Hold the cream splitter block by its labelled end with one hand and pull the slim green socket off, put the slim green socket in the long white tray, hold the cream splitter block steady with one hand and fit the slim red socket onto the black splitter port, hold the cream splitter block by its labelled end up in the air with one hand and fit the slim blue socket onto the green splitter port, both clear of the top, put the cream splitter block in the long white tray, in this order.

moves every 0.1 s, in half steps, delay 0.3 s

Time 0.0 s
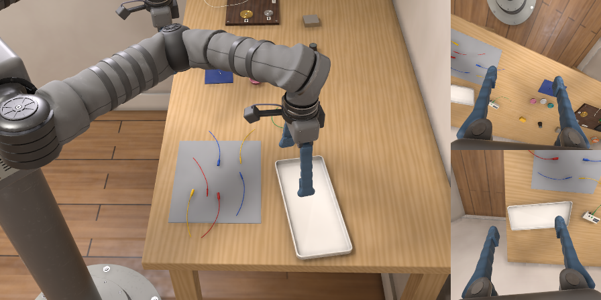C547 R526713433500600500480500598124e465671485 L450717537500600500480500598124e381665583

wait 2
R500500497497500500500
R499498492494500501500
R498496486492498501500
R500494480488498503500e502518497
R500492474482498504500e503526492
R499490469478498505500e503532492
R497484465473498505500e501534493
R497480459471498505500e502540491
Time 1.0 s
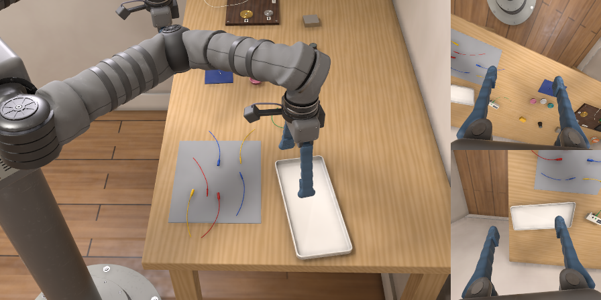C547 R525713431500600496479504598124e465672485 L450717537500600500480500598124e381665583

R496476456465498506500e500546490
R496472456461496507500e500550487
R495468458455496508500e498556486
R495462461451496510500e497560485
R494456465447496509500e495566481
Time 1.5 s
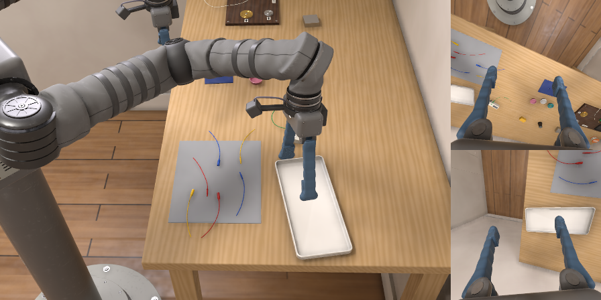C547 R525709423496597476478523595124e465680483 L450717537500600500480500598124e381665583

R494450469444496509500e492570478
R492446478440494511500e490574474
R492442491434494512500e487578472
R491440505430494511500e482580468
R491440521427494512500e479584465
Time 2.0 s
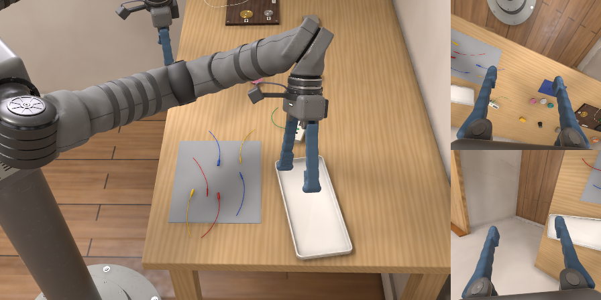C547 R524701415492582443472553580124e465693479 L450717537500600500480500598124e381665583

R489442537425492512500e475586460
R488446557421490509500e472586455
R489452573420488508500e471586449
R490458584420486508500e472582442
R496466589423482511500e479574433
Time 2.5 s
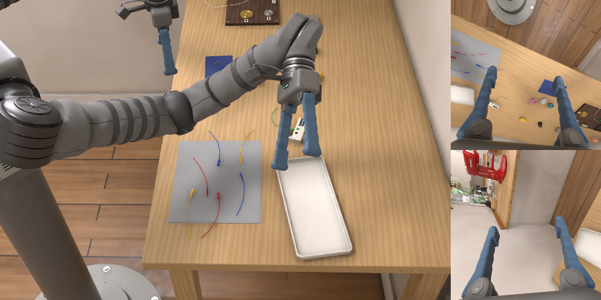C547 R522689416490547412464581547124e461710473 L450717537500600500480500598124e381665583

R506470589425480515500e492564423
R520472582430478518500e508550409
R538474571433478526500e526534396
R557476557434480535500e542518383
R571480546433486544500e552502373
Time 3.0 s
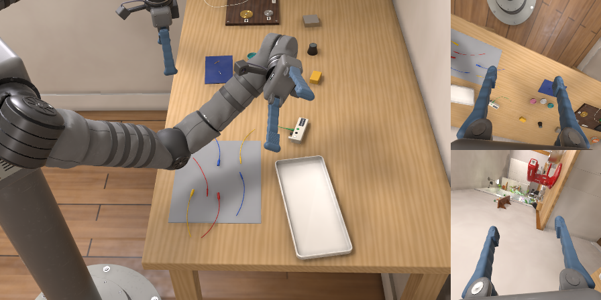C547 R520679432500490400457590491124e456727460 L450717537500600500480500598124e381665583

R580484537426494549500e555488365
R578488533418506550500e555478360
R568482533401522542500e548468355
R548468546378544526500e541460351
R527460569357560504500e530456355
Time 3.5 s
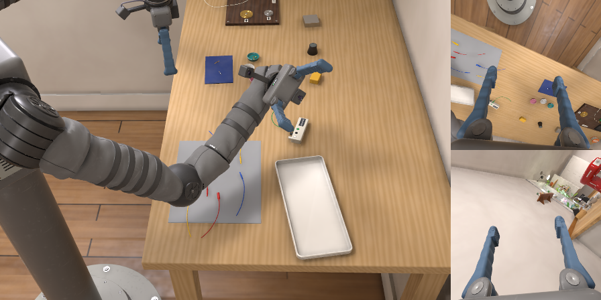C547 R532674447524442422441556441124e464730436 L450717537500600500480500598124e381665583

R508474603347570481500e522454372
R500510632345570464500e514456394
R501558648349562452500e512460420
R507602646360548451500e512464443
R508630636378528455500e515468468
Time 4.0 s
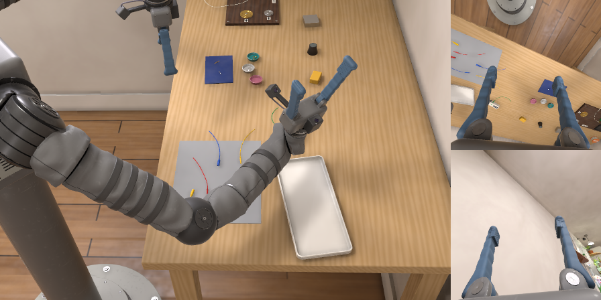C547 R541668460520403487416489447124e471723407 L450717537500600500480500598124e381665583

R499640627394510463500e516472492
R480638622409490474500e520476513
R459632623418474484500e524480531
R438622624427462493500e526478548
R423616620429456500500e527478562
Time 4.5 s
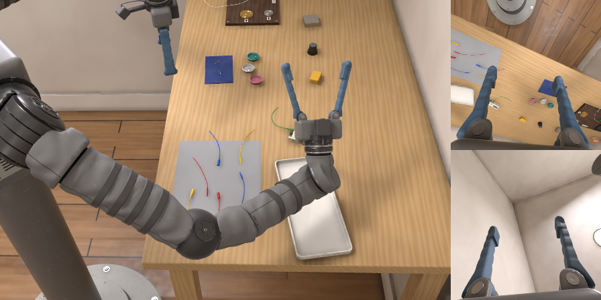C547 R540689490498431573401492490124e474716397 L450717537500600500480500598124e381665583

R415610611428454504500e528474568
R415606601427456506500e526472571
R422604586424460506500e526466574
R433600569423468503500e524464573
R448596550422474502500e521460570
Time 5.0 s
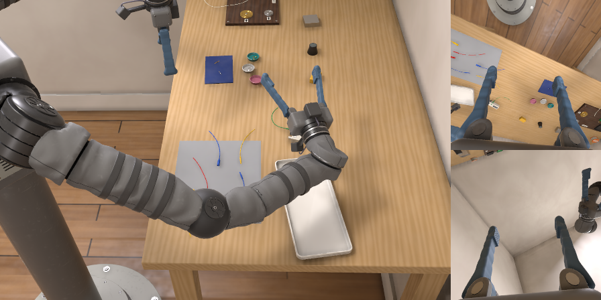C547 R527716516472479594406487469124e479713407 L450717537500600500480500598124e381665583

R463590537423482498500e518458568
R481584524424488493500e516456566
R496574512425496489500e515454562
R510564503427502486500e511454560
R524552496430506483500e511452557
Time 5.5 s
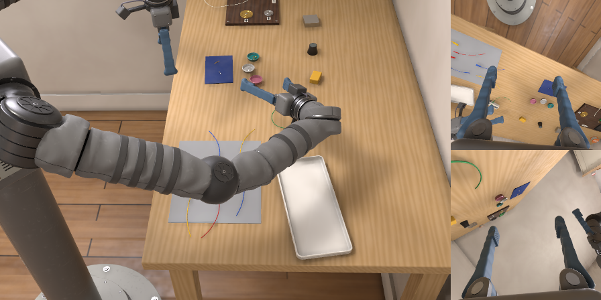C547 R513737531450528582416463461124e484706423 L450717537500600500480500598124e381665583

R534542489435510482500e508452555
R542530485440514479500e506454551
R549520480445518477500e504456544
R552508480449520475500e502458542
R559500477454522474500e502460540
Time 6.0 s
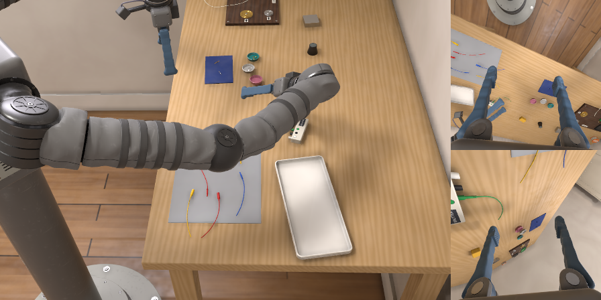C547 R515751532455570556412456484124e486696436 L450717537500600500480500598124e381665583

R557492479460522473500e500462536
R557486479464520474500e500464533
R552482480469520475500
R549478480475518477500
R545478482478518480500
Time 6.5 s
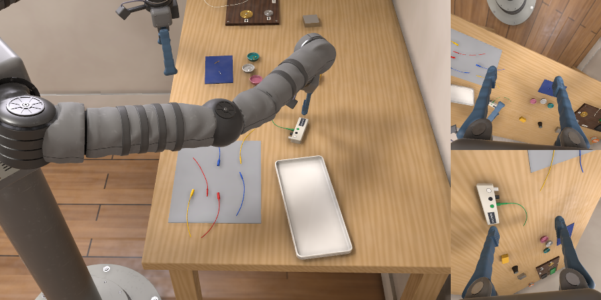C547 R527753527476592531405471512124e487687445 L450717537500600500480500598124e381665583

R540478485482516481500
R533480490485514483500
R527482491488510486500
R521486493490508490500
R512490494
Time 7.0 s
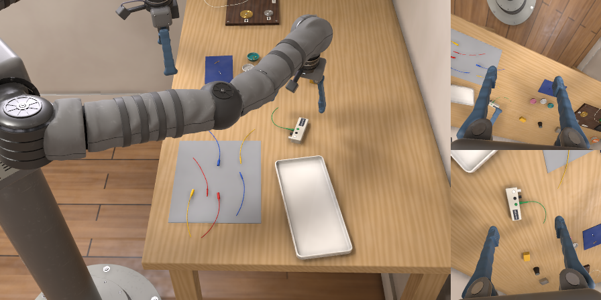C547 R537749523495599515405491529124e486681450 L450717537500600500480500598124e381665583

R507496498
hold
hold
hold
hold
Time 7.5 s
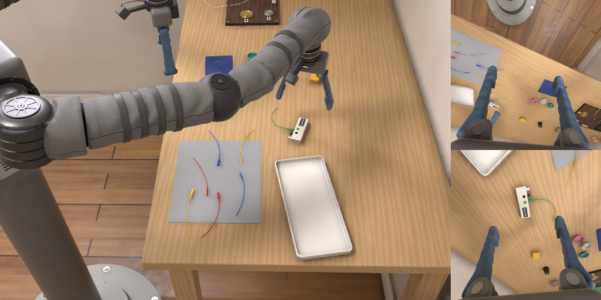C547 R541746521503600508406499535124e486678452 L450717537500600500480500598124e381665583

R500510500
R500522500500500500460
R500546500500500500460
R500560500500500500460
R498560499
R501546498
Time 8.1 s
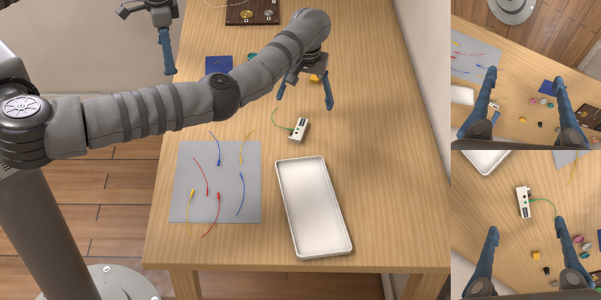C547 R541747522503600508406500535124e486679452 L450717537500600500480500598124e381665583

R500526500500500497460
hold
hold
hold
hold
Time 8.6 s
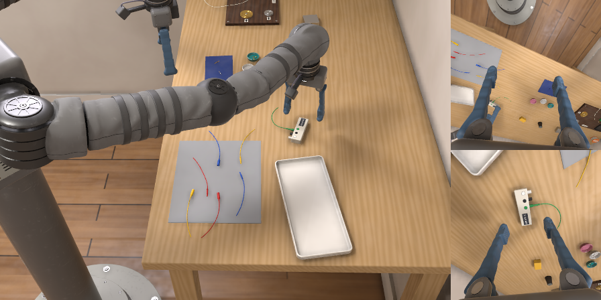C547 R541758521503600508406500535068e484684454 L450717537500600500480500598124e381665583

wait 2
R500508500
R500518500500500500478
R499532502
R499538502
R500536500
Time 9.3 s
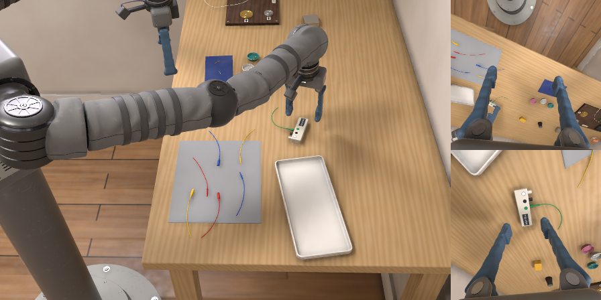C547 R541759521503600508406500535065e484684454 L450717537500600500480500598124e381665583

R500530500
R500522500
R500516500
R502510501
hold
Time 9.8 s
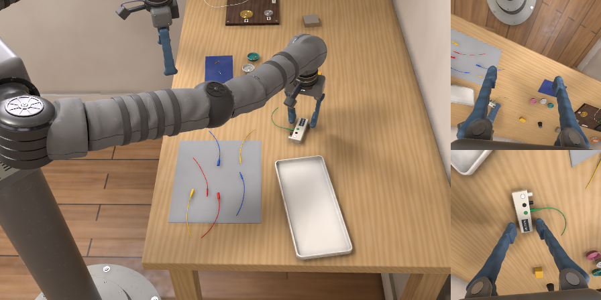C547 R541766522503600508406500535043e482687457 L450717537500600500480500598124e381665583

hold
R500500500500502500460
R500500500500500500460
R500500500500500500460
R500500500500500500465
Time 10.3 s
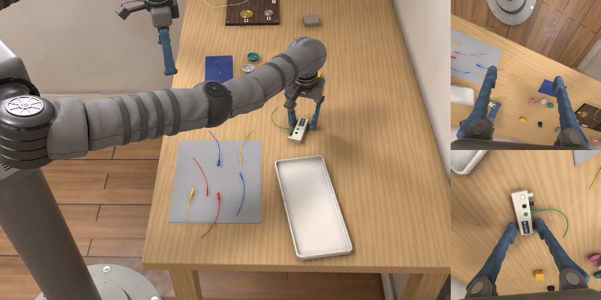C547 R541767522503600508406500535043e481688458 L450717537500600500480500598124e381665583

hold
hold
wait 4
R500486500
R500466500
R498436499500498500500
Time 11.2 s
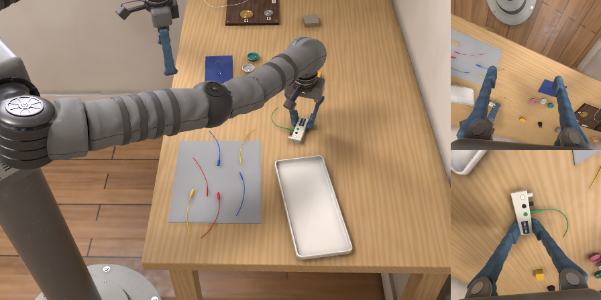C547 R541767522503600508406500535026e481688458 L450717537500600500480500598124e381665583

R494414498499492502500e522468469
R481410495499472502500
R465424493496448502500
R447446489494420501500
R431464487494402501500
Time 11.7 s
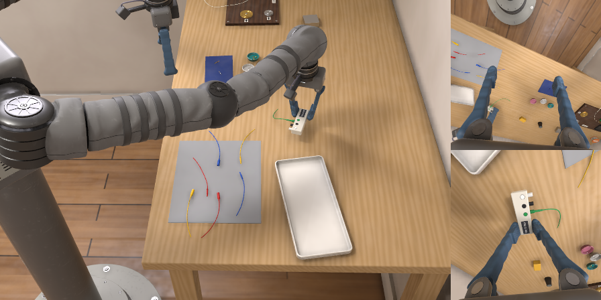C547 R541759522504600508406501534026e484684454 L450717537500600500480500598124e381665583

R424474483496390502500
R421478484498386503500
R421478484498384503500
R420480485498384503500
R421478484499384504500
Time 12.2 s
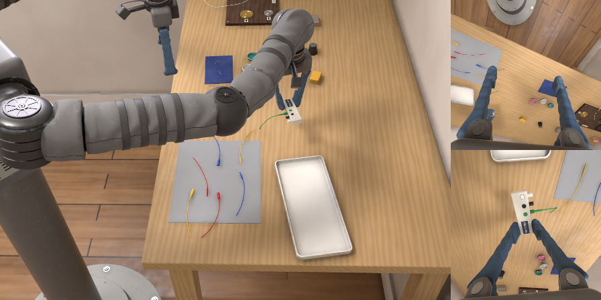C547 R528746519500600506405502470026e489679443 L450717537500600500480500598124e381665583

R423482488501386506500
R432492500501400506500
R444510517501418506500
R461536543501448506500
R478558567500472503500
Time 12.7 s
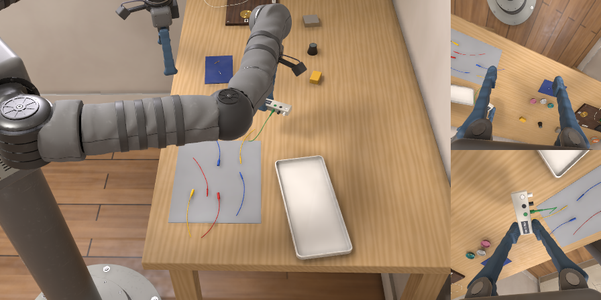C547 R513742516495600503454500411026e491674435 L450717537500600500480500598124e381665583

R487578574
R494586569
R498586552
R499578537
R500560523
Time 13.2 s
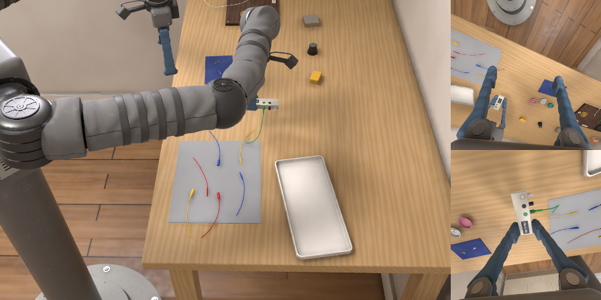C547 R505752527491600500492499400026e488677445 L450717537500600500480500598124e381665583

R499544512
R499528504
R502518501501500498513
hold
hold
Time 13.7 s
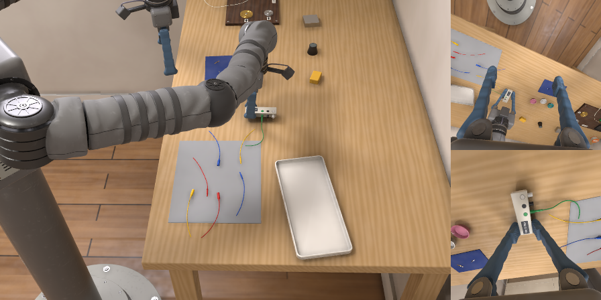C547 R504766533491600500491500400026e483685455 L450717537500600500480500598124e381665583

hold
hold
hold
hold
hold
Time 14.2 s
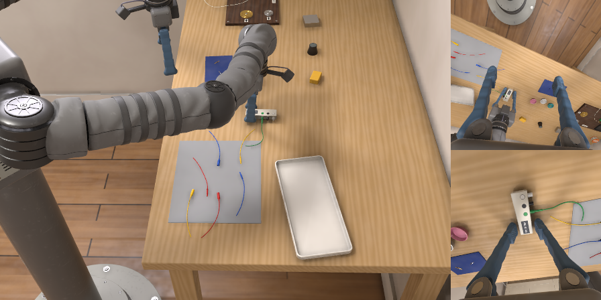C547 R504767533492600501491500400039e483686455 L450717537500600500480500598124e381665583

R500490500 L516492502501500493500
R498478499 L536484506502500484460
R497454495502498501500 L574466510505500468460
R492434484505494504483 L604452513507500452460
R483414464514484508500 L629438517509500441500e514542486
R469406440521472512500 L640432519509500433500
R459398417530462514500 L643426519510502432460
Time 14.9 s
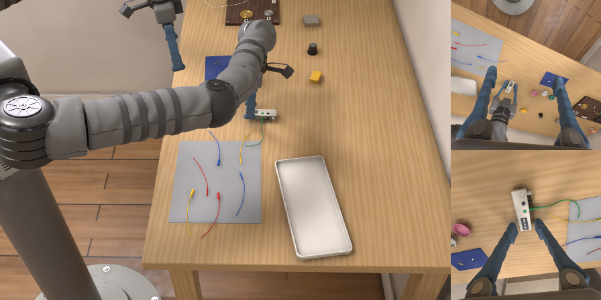C547 R504763533492600501492501400039e484684454 L458713538511599502480501598124e382666582

R451396403534456514500 L638420515512506430480
R448394398539454515500 L627410511516514431500
R445394395540454514500 L616402505520520432500
R445394395543454513500 L608396501526522434500
R446394394544454509500 L604394498529524434500
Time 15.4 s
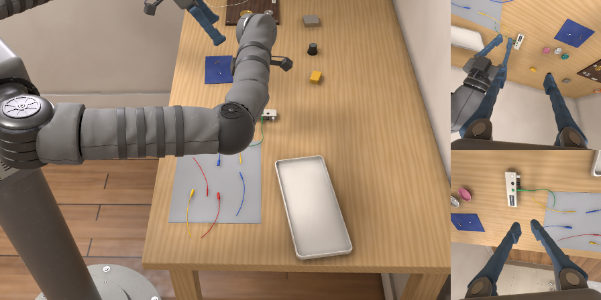C547 R497742518483597517514520403022e492678429 L487698541555583507483503599084e386675578

R448394395545456507500 L599394497532524434500
R450398402543460506500 L593394492535524436500
R458416418538466504500 L579398478540528440500
R469436440529474502500 L564404464545532443500
R480462464518484504500 L546410447550538446500
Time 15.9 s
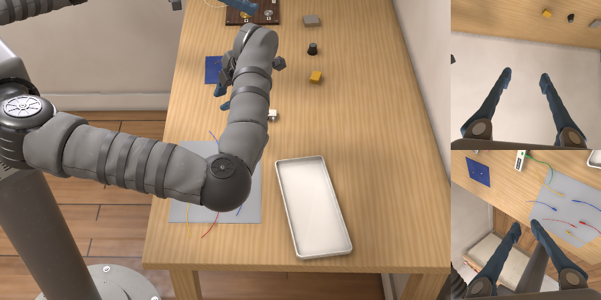C547 R485719496468587539542549424022e489674393 L510676542587548507499488599065e388682575

L534416438555540446500
L527418430559538447500
L524424427559536447500
R500500500500500500500 L518442422564534451500
L510468419566534458500
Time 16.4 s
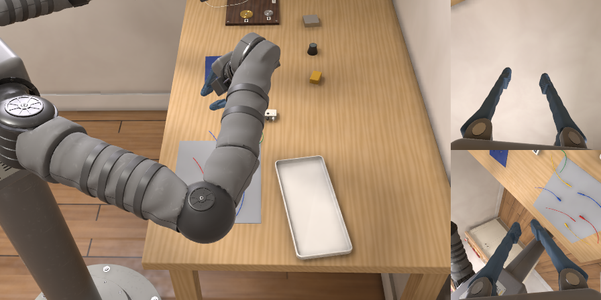C547 R480708485461579547551561440022e482671376 L522656532599510493511452587065e389682573

L501504414573536466500
L495534412577538474500
L490554413580538476500
L488562415580540476500
L487576423579538478500
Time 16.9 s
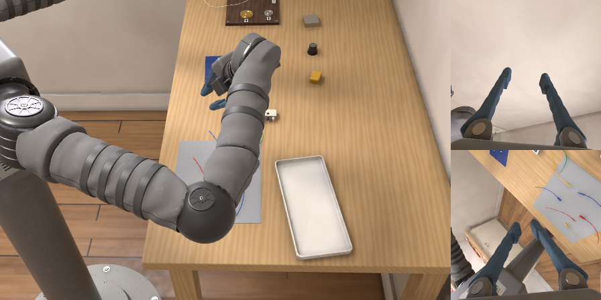C547 R480708485460579547551561440022e482671376 L525648515594489467508414550065e391675573

L488590437578536482500
L487612459577530492500
L488632480577526499500
L487646497578524505500
L487654507578526508500
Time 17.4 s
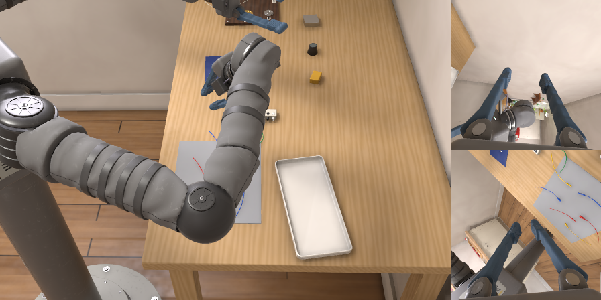C547 R480708485460579547551561440022e482671376 L522664499580503440498400493065e393660571

L486652512577528509500
L485652516575530511500
L480646532572526516500
L475636551571522520500
L467626574568514523500e525476443
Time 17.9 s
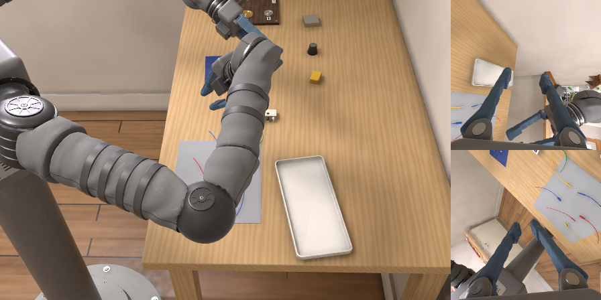C547 R480708485460579547551561440022e482671376 L520696498566541437493420441065e398647562

L465618590567510528500e520490455
L460616599566508529500e520510462
L462614603565506531500e524528463
L462614597561508533500e527546463
L464612594556508532500e528566461
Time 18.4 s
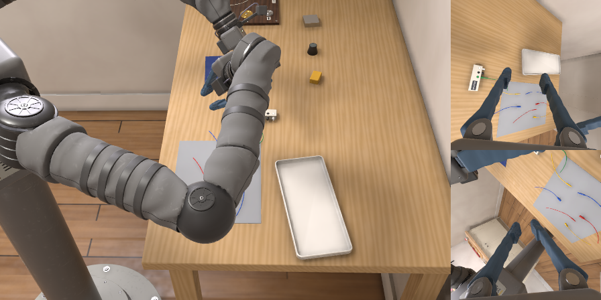C547 R480708485460579547551561440022e482671376 L513724512549577459492457410065e404643550

L470608573546506526500e524578466
L479602550534504519500e518582474
L489582524e511574486
L495560509e505558494
L499532502e501534498
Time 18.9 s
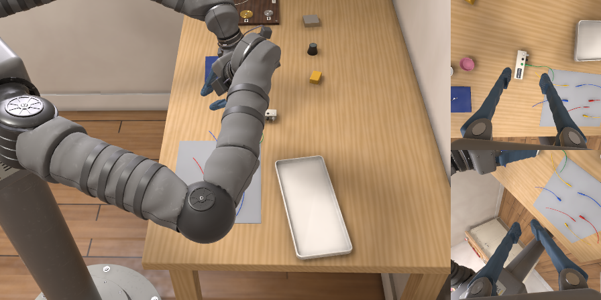C547 R480708485461579547551561440022e482671376 L506748531529595492491495401065e409654543

hold
hold
hold
L498510499500500500500
L498520499500500500479
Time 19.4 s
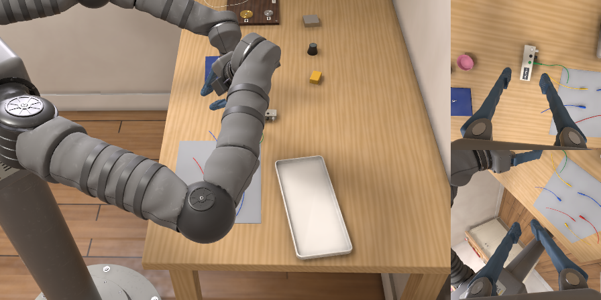C547 R480708485460579547551562440022e482671376 L505758533526597498491500400065e410665542

L498532499e499532502
L501536498e499540502
L500534500e497542500
L500530500e498532499
L500522500e498524499
L500516500e498520499
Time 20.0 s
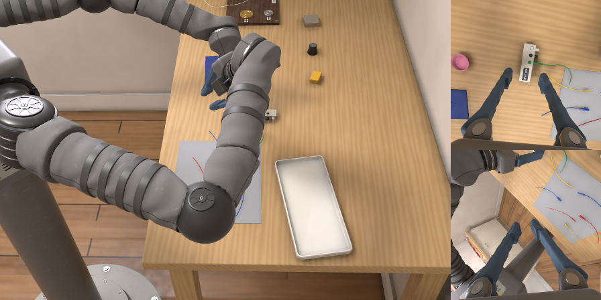C547 R480708485460579547551562440022e482671376 L505761533526597497491500400059e410669542

L500508500
hold
L500502500
L500502500500500500460
L500500500500500500460
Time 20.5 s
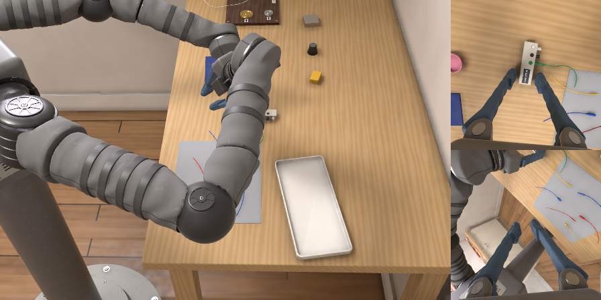C547 R480708485460579547551562440022e482671376 L505767533526597497491500400044e410675541

L500500500500500500460
hold
L500500500500500500460
hold
hold
hold
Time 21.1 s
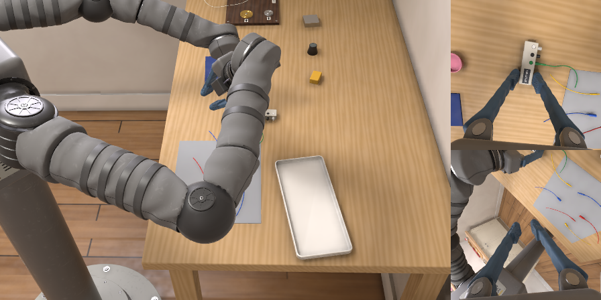C547 R480708485460579547551562440022e482671376 L505767533526597498491500400027e410675542

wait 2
R496504505 L496488499
R492508514 L493470499e494478523
R485514526 L486440499e487450543
R477520538 L477416497498504499500
R473524545 L455406495495516496500
R470526548 L432412492489532491500
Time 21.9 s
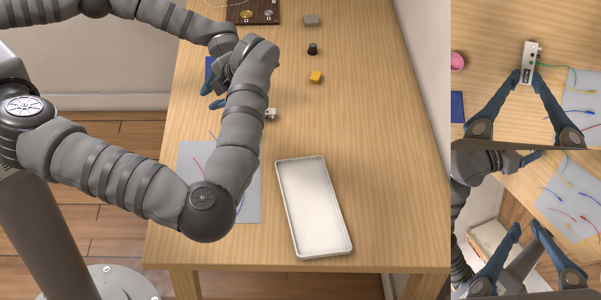C547 R479709487460579547551562440022e482672376 L504764533526597498491500400026e409673543

R469528549 L406428490482552484500
R469528552 L387440485479568475500
R469528552 L374448482478576470500
R469528552 L372450481477576464500
R469530549 L384456482480568464500
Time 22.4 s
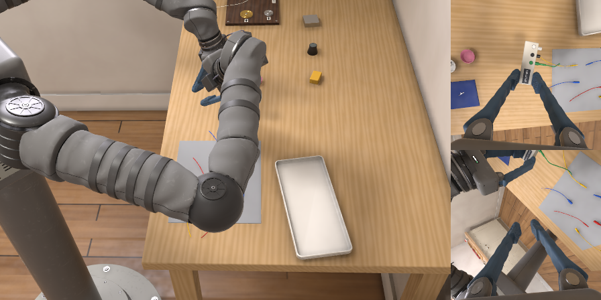C547 R473714496460579547551561440022e485675383 L491747532531594487471496404026e400656562

R470532545 L401464486483556466500
R473538540 L435476489487538477500
R476542534 L464486494493522487500
R480536525
R488526516 L496500499498504499500
